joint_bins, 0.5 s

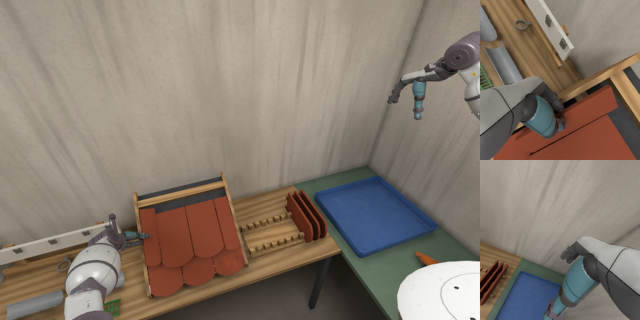R joints 121 52 -68 81 -101 98 -154, 721 -381 764, 0 0 -100, 100 0 0, 119, tips 21 -14 152, 30 130 154, 6 130 155. L joints 102 75 -116 62 123 -44 71, 706 748 217, 46 -68 -58, -23 -72 66, 6, tips 22 -46 152, 31 -72 155, 6 -74 154. Torso joints 555. Base. Camera -30 324 1182, 79 -7 -61, -13 -99 -5

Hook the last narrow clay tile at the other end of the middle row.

128 128 128 128 128 128 128 255 128 128 128 128 128 128 128 128 128 128 128 127 129 127 129 131 0 128 133 131 128 124 130 127 127 129 128 128 128 128
